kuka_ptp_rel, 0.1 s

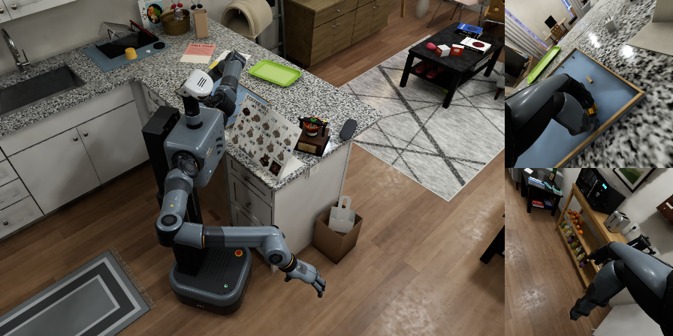R joints 52 93 -52 98 86 -51 20, 627 -446 229, 0 0 -100, 100 7 0, 96, tips 16 -13 122, 29 106 123, 6 107 124, -18 107 121. L joints 118 110 107 91 -77 -70 -137, -96 588 24, 0 0 -100, -64 -77 0, 29, tips 17 -24 123, 26 -70 124, 6 -70 124, -13 -40 67. Torso joints 755. Base. Camera 686 -1133 1494, -23 66 -71, 95 30 -2

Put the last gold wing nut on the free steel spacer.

R: PTP_REL {A1 -0.02, A2 0.07, A3 0.01, A4 0.09, A5 0.00, A6 0.02, A7 0.05}
L: PTP_REL {A1 0.00, A2 0.05, A3 0.00, A4 -0.07, A5 -0.03, A6 0.00, A7 0.03}
L: GRIP(27.5)
L: SET_thumb({thumb_x 0.0, thumb_y -2.2, thumb_z 0.0})
L: SET_index({index_x -0.1, index_y 2.0, index_z 0.0})
L: SET_middle({middle_x 0.0, middle_y 2.2, middle_z 0.1})
